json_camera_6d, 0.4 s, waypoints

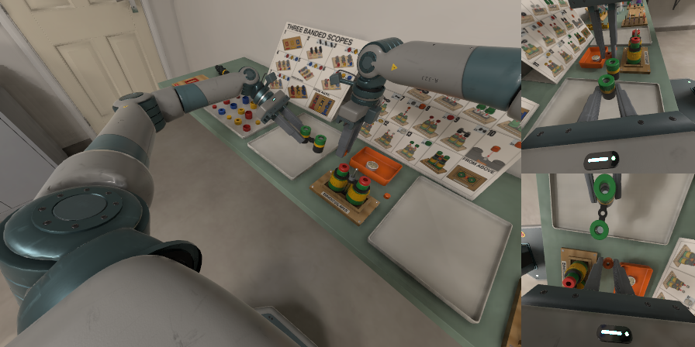R 254 -71 625, 0 66 75, 75 -50 43, 24. L 144 -128 691, 73 68 7, -54 63 -56, 33. Base. Camera 495, 0 -67 -74
{"right": {"position": [0.254, -0.071, 0.625], "rotation": [-0.659, -0.560, 0.502, 0.752, -0.495, 0.435], "gripper": 0.024}, "left": {"position": [0.144, -0.128, 0.691], "rotation": [0.422, -0.371, -0.827, -0.539, 0.631, -0.558], "gripper": 0.033}, "base": [0.000, 0.000, 0.000]}

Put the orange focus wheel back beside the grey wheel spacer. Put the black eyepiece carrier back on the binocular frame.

{"right": {"position": [0.246, -0.038, 0.491], "rotation": [-0.659, -0.558, 0.504, 0.752, -0.491, 0.440], "gripper": 0.000}, "left": {"position": [0.143, -0.085, 0.616], "rotation": [0.417, -0.377, -0.827, -0.542, 0.627, -0.559], "gripper": 0.000}, "base": [0.000, 0.000, 0.000]}
